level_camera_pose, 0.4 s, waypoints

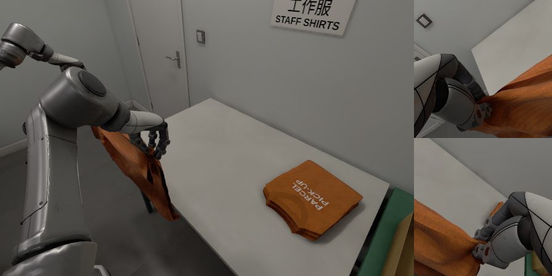R -151 358 393, 0 100 1, 72 0 69, 0, tips 17 41 134, 26 53 135, 6 53 135, -11 51 132. L -545 359 806, 0 100 0, -72 0 -69, 0, tips 18 -48 131, 18 -65 136, 6 -62 136, -12 -57 131. Base. Camera 792, -1 63 78, 100 2 0
R462589348500600501572500569000t500500500i500500500m500500500r500500500 L364590452500600500428500431000t500500500i500500500m500500500r500500500 B500500500

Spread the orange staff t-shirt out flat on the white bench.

R462599348t506541478i492477488m500487493r500501500 L364600452500600500428500431000t503472484i503526489m500512494r500501500
